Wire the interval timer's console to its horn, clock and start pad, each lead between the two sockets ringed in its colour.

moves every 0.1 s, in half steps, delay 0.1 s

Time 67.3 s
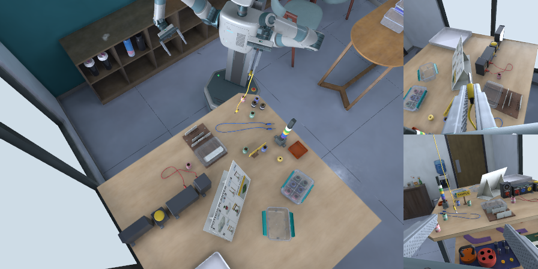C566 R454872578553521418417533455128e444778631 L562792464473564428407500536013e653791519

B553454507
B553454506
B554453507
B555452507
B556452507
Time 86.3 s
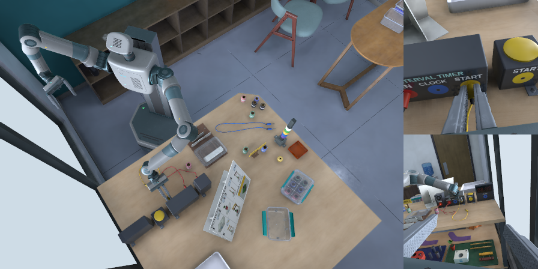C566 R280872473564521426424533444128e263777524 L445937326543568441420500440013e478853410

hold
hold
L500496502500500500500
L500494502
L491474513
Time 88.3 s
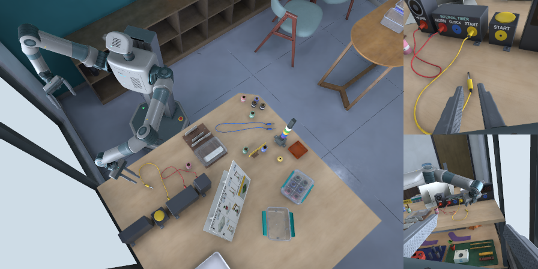C566 R279873474564521426424533444128e263777524 L392930357568566469459500409028e421852405

L510530499
hold
hold
hold
hold
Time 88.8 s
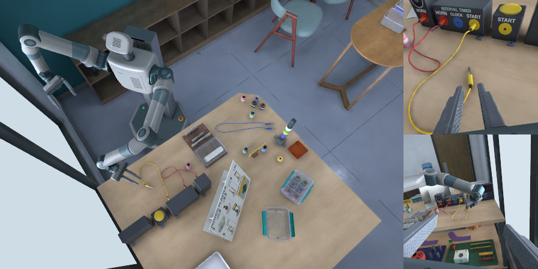C566 R279872474564521426424533444128e263777525 L393936357569566471461500408028e420857405

L502500500
hold
L514506497
L533518490
L549528483
L553532482
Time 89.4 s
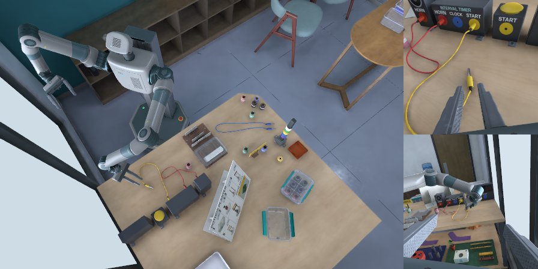C566 R279873474564521426424533444128e263777525 L396938355569566471461500408028e421858405

L545530485
L535526490
L524524494
L516522495
L510518497
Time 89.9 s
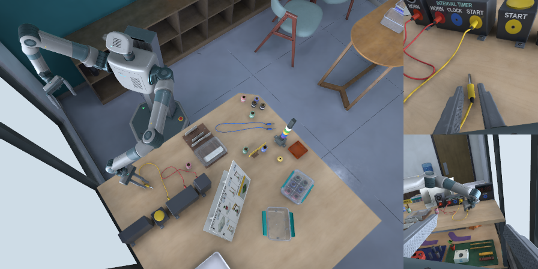C566 R279872474564521426424533444128e263777525 L404945352569566471461500408028e428862404

hold
L504502500
hold
hold
L504500502500500500472
hold
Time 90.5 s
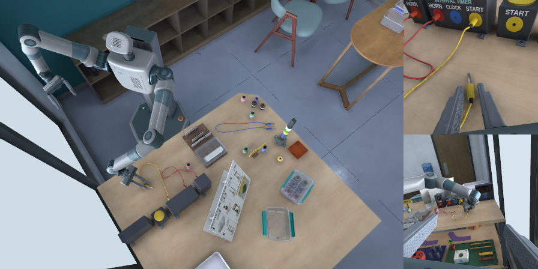C566 R279872474564521426424533444128e263777525 L405947352569566471461500408014e428863404

hold
hold
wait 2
L502486502
L498462500500502502500
L501442488498508502500
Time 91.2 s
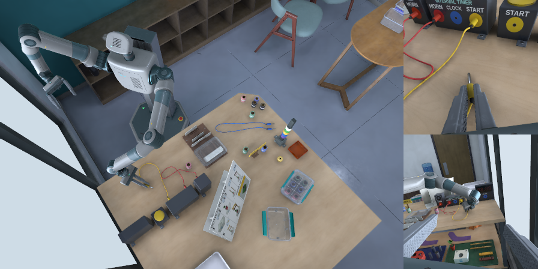C566 R279873474564521426424533444128e263777525 L405946352569566471461500408012e428863404

L506436468500520502500
L516446449500528500500
L523456433500534500500
L523466429500538500500
L525468428500538500500
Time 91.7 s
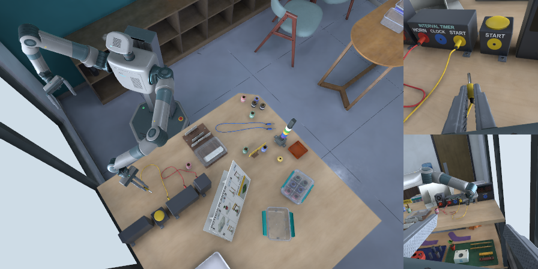C566 R280872474564521426424533444128e263777525 L407934342562567458444500417012e435854403

L525474432500536500500
L524484436500534502500e544480503
L524502444498530502500e540492503
L525518452498524502500e532510500
L525532462500518500500
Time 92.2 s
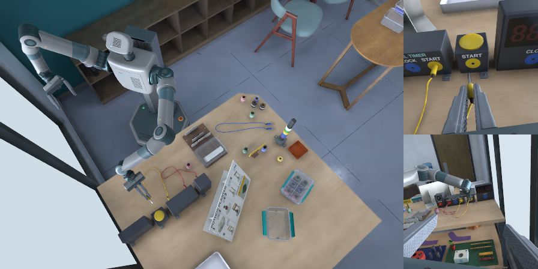C566 R280872474564521426424533444128e263777525 L413931326547567443423499436012e448849404

L522534471500512500500
L515524481
hold
L504502498500502500500
L502498502
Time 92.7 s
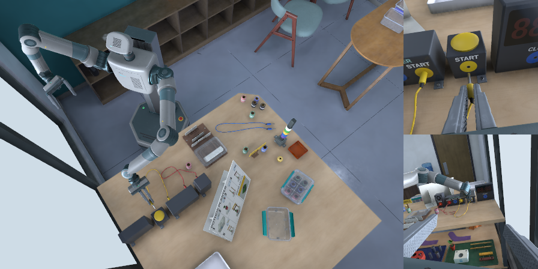C566 R280872474564521426424533444128e263777525 L416936321544567440420500440012e450852404

hold
hold
L509500493
L515502483502500502500
L517502479
L517500481
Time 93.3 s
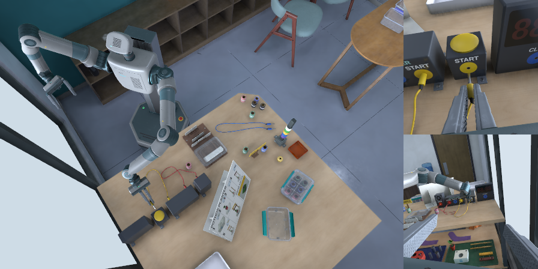C566 R280872474564521426424533444128e263777525 L417937320544567440419500441012e450853404

L515498481
L517498481
L520498477
L522498475
L524498474
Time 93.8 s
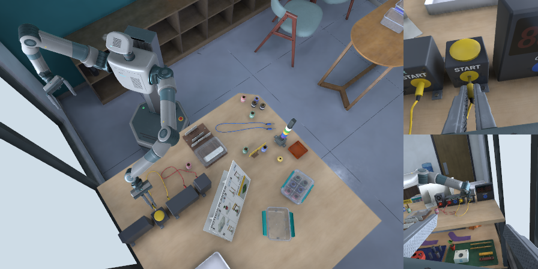C566 R280872474564521426424533444128e263777525 L421937315543568441419500441012e451854404

L526498468
L528498466
L533498460
L531498462494500498500
L522498473
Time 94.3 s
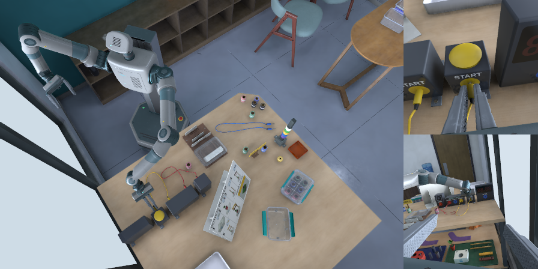C566 R279872474563521426424533444128e263777525 L423937311543570443420500441013e451856404

L515498485
L508498495
L502498500
L500498506
L499498508
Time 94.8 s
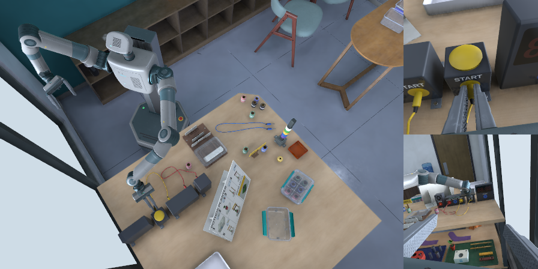C566 R280873473564521426424533444128e263777524 L424937311543569442419500441012e452856404

hold
hold
hold
hold
L500498506500500500515
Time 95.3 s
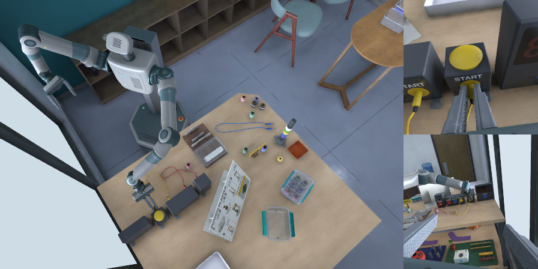C566 R280872473564521426424533444128e263777524 L424937311543568441420499441013e452855403

hold
hold
hold
L498494504
L491474513e492482499
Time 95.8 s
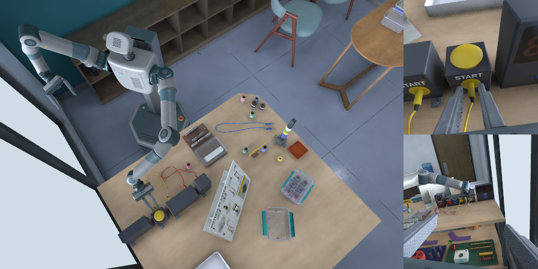C566 R280872474564521426424533444128e263777525 L423937312543568441420499441028e452855404

L482450525e498466502
L469432542500504500500e504452504
L458426557500508498500e506446506
L447430571498512498500
L439438578498516498500
